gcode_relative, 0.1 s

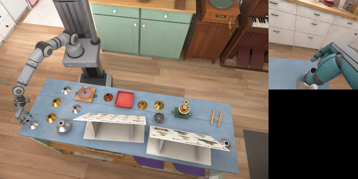R 680 -218 95, 27 38 -88, 81 -58 -1, 24, tips 13 14 105, 13 64 106, 6 37 62. Base. Camera 1094 510 1203, -51 0 -86, 1 100 -1

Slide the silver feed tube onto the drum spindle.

G91 G1 X-1.0 Y-1.4 Z-6.0 A0.0 B0.0 C0.0 S23.5
